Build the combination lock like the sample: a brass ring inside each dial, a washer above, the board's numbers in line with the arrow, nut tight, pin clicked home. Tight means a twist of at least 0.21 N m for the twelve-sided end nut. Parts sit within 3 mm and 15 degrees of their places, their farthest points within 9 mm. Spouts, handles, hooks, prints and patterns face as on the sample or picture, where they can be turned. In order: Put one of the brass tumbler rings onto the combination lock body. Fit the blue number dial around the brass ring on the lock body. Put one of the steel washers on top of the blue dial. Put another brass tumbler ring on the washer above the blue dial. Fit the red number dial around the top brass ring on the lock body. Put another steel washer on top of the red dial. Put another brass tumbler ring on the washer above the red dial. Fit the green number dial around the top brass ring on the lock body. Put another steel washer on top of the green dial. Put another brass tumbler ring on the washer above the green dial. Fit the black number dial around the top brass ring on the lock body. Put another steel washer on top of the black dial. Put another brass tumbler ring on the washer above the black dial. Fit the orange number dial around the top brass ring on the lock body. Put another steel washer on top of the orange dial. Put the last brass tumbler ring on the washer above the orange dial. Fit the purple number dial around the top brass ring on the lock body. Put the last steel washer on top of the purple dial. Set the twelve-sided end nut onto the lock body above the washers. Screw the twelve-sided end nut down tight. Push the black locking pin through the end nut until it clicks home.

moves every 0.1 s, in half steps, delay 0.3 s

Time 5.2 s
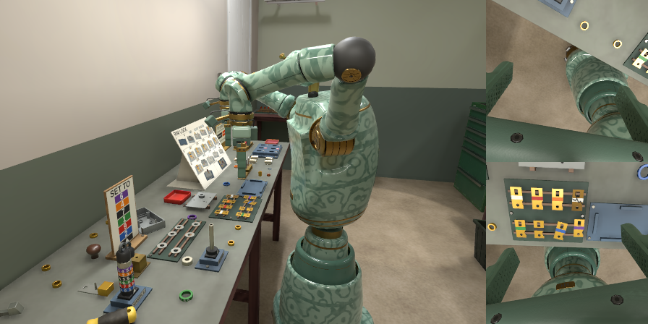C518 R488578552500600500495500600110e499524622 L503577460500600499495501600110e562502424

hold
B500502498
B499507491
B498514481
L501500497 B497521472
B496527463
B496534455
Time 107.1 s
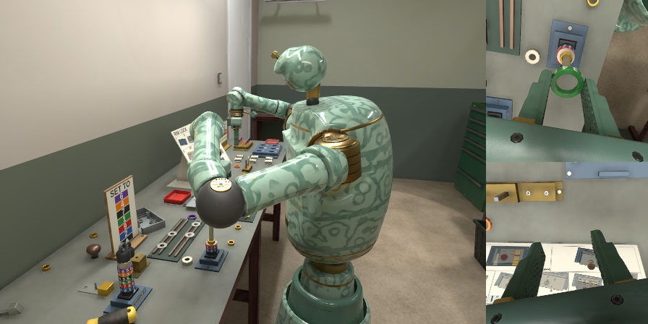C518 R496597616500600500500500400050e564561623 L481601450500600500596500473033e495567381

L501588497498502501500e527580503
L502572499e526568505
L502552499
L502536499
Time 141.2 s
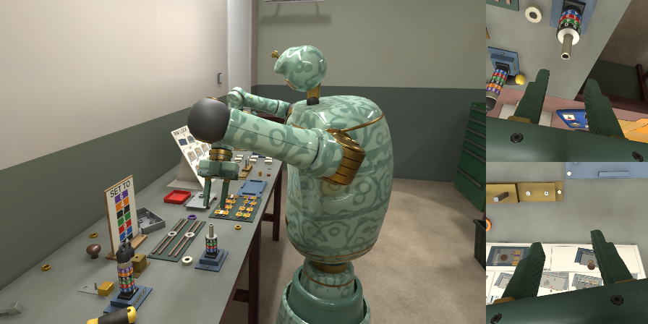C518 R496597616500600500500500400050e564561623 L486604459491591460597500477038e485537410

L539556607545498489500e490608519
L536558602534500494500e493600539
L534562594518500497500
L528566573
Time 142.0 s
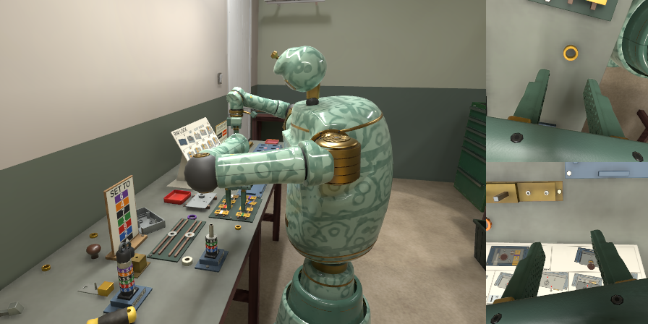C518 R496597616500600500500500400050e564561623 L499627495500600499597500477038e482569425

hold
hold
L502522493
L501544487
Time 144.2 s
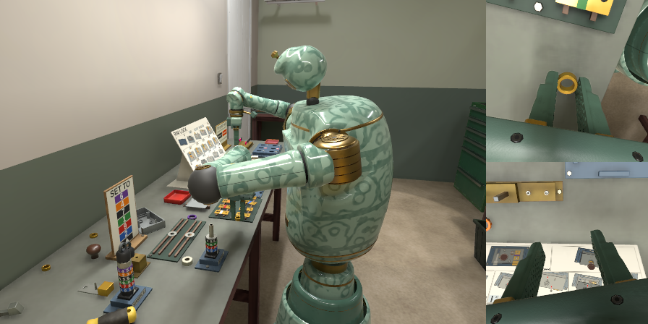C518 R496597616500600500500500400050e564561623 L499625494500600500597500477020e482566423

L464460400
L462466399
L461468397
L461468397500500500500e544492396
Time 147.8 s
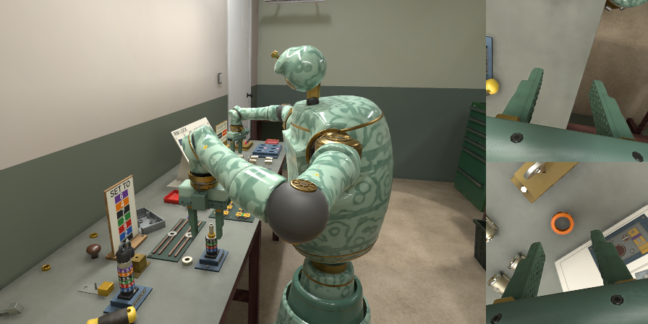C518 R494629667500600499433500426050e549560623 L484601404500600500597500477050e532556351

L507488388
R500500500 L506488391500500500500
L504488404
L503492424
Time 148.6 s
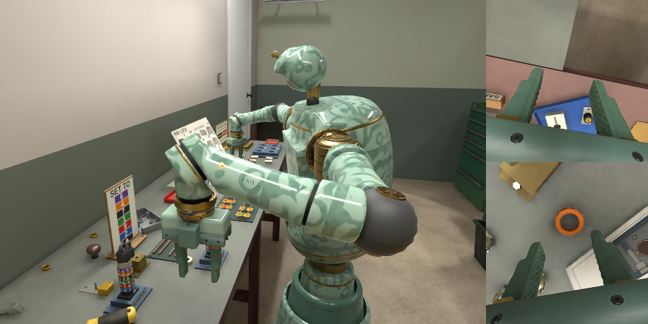C518 R494634668500600500429500429050e547560623 L485597366501600501597500477050e554556346

hold
hold
R500498500
hold
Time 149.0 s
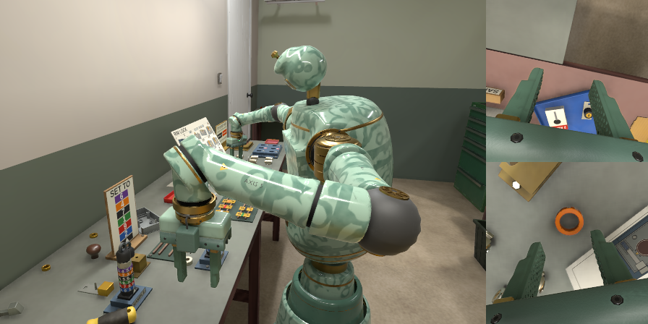C518 R494634668500600500429500429050e547560623 L485596365500600500597500477050e554556346

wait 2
R503520490
R504542481
R503546486
R500536496
R500520500
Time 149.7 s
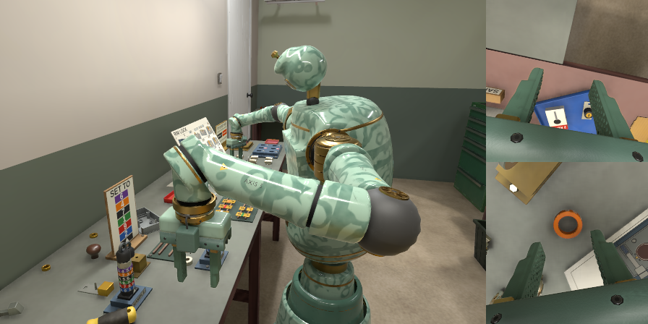C518 R494639665500600500429500429050e547560623 L485596365500600500597500477050e554556346

R502506499
hold
hold
R500500500500500500460
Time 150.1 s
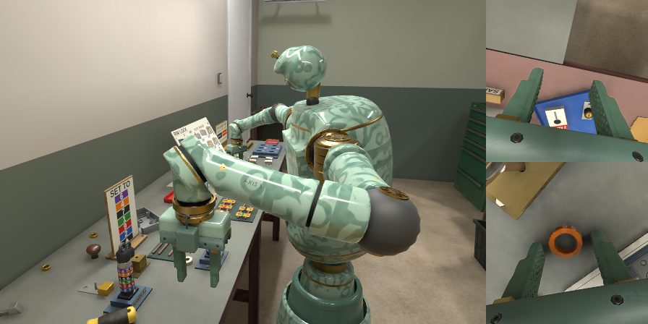C518 R494643665500600500429500429050e546560623 L485596365500600500597500477050e554556346

R500500500500500500460
R502500499500500500460
R502498499500500500490
R500494500500500500490
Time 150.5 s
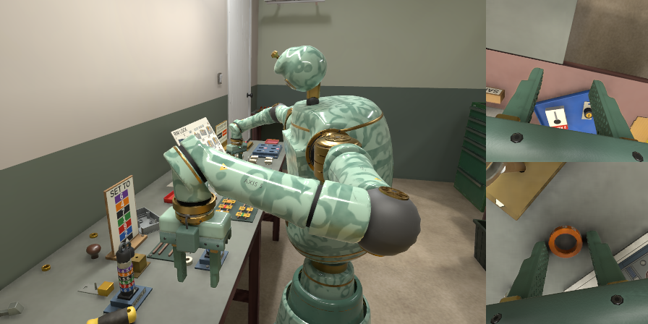C518 R494643665500600500429500429032e546560623 L485596365500600500597500477050e554556346

R500464500500498500490
R499432492500492500500
R489418459500482500500
R477426423499472498500
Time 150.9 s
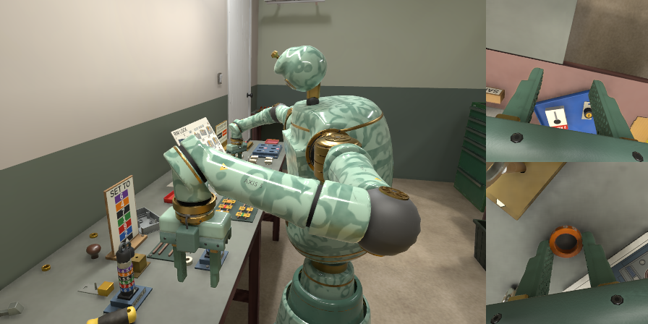C518 R494640665500600500430500429032e547560623 L485596365500600500597500477050e554556346

R466448393499468498500
R459470374499466498500
R458482366497466499500
R457484364497466499500
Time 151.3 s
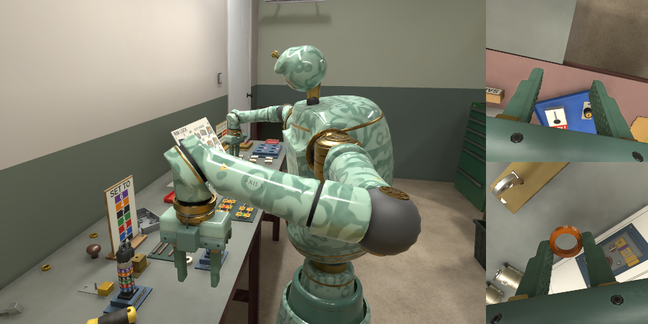C518 R489625649500600501445501417032e555561624 L485596365500600500597500477050e554556346

R459484364498466501500
R463484362498466501500
R475484360497466499500
R487484359497466499500
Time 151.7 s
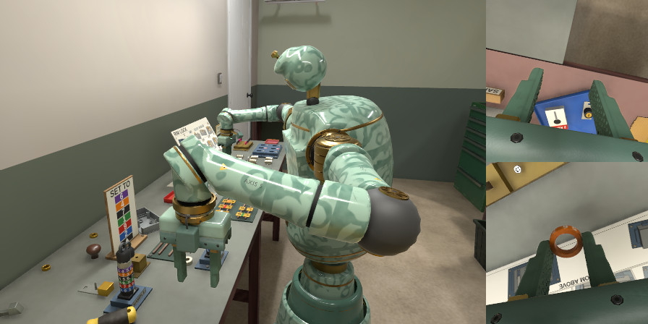C518 R480621622499600501466501406032e552559624 L485596365500600500597500477050e554556346

R497482358497464499500
R506482357497464499500
R508484358497466499500
R510484357497466499500e426478481
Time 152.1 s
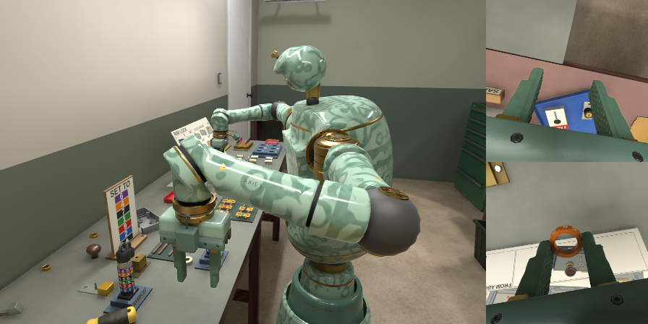C518 R477618597500600501487501401032e543557623 L485596365500600500597500477050e554556346

R510484357497466499500e414472471
R508482358499466498500
R510484357499466498500
R509484355497466499500
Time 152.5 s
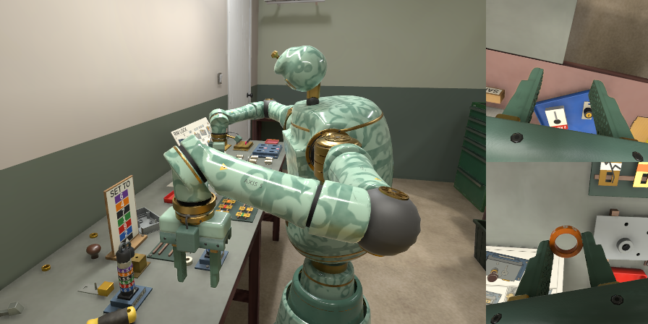C518 R478614565500600501514501401032e528553619 L485596365500600500597500477050e554556346

R509484355497466499500
R510484357497466499500
R510484357497464499500e403476391
R510484357497464499500e413478383
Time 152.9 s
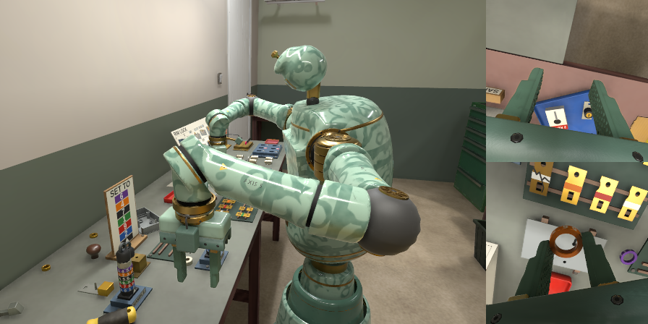C518 R479611536500600501537501407032e506549605 L485596365500600500597500477050e554556346

R511482359498466501500
R511482359498466501500
R508482358498466501500 L502498499
R508484358497466499500
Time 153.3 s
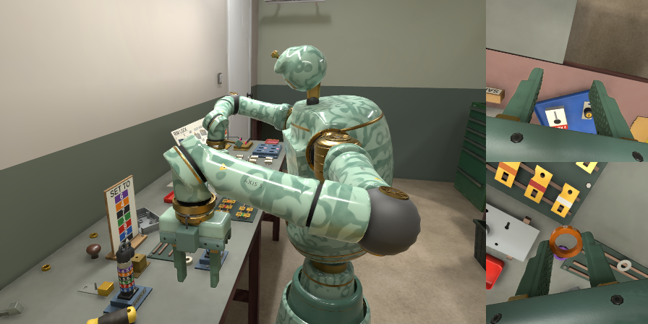C518 R480608511500600501556501417032e488544581 L485597365500600500597500477050e554556346

R510484357497466499500
R510484357498466501500
R508482358498466501500
R508484364498466501500
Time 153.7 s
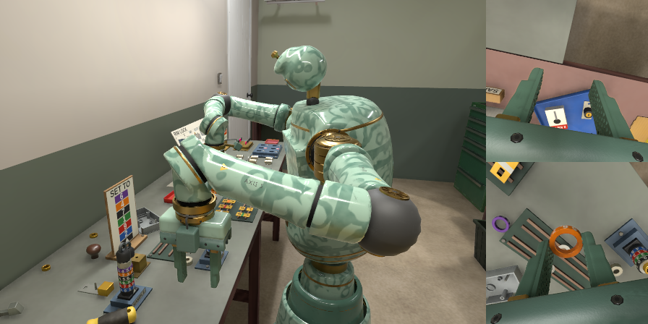C518 R481604479500600500576500435032e480542553 L485596365500600500597500477050e554556346

R509486383498470501500
R509490411498478501500
R504494449498488501500
hold
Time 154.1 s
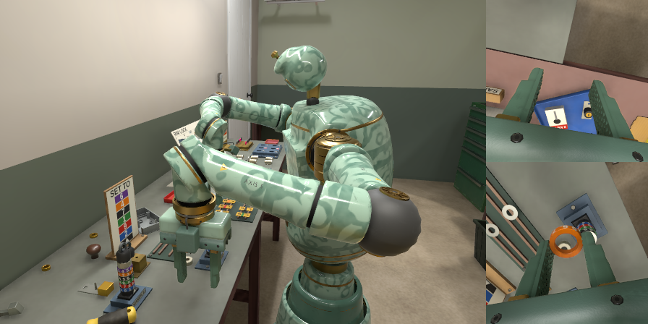C518 R482601453500600501589500454032e482539526 L485597365500600500597500477050e554556346

hold
hold
hold
hold
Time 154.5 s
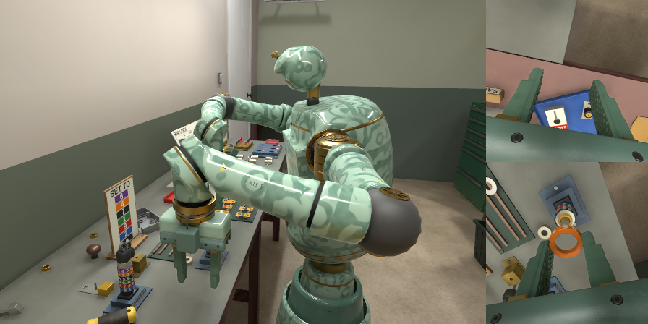C518 R482600449500600500590500457032e484539520 L485596365500600500597500477050e554556346

R494532496
R488564492500498500500
R490586491
R496586495
R502568499
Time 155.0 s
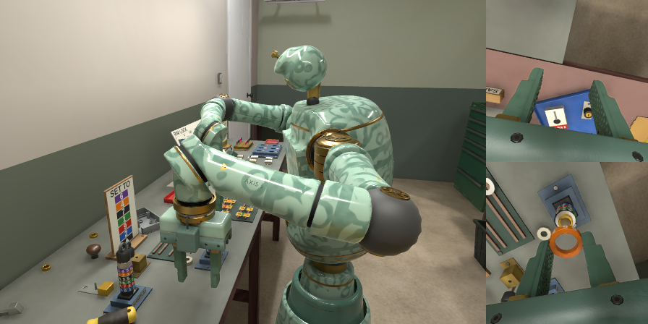C518 R481609448500600500590500457032e484543519 L485596365500600500597500477050e554556346

R501544502
R501522502
hold
hold
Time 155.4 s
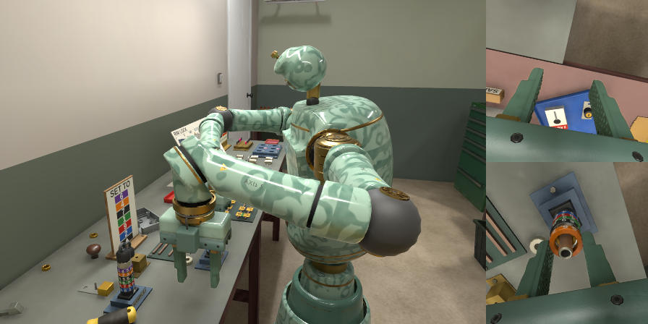C518 R481621448500600500590500457032e483552518 L485596365500600500597500477050e554556346

R500500500500500500512
hold
hold
hold
R502480499
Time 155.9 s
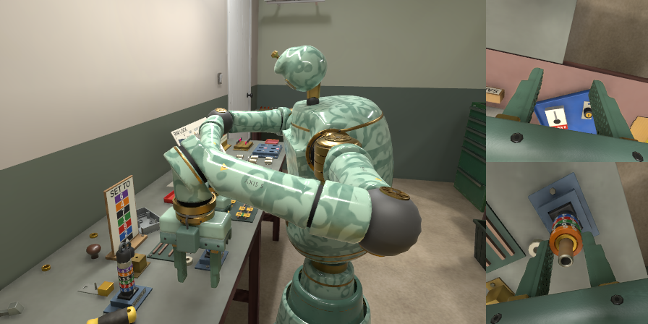C518 R481622448500600500590500457044e483553518 L485597365500600500597500477050e554556346

R502450499500498500500
R492428514500496500500
R477422536500492500500
R461438560500490500500
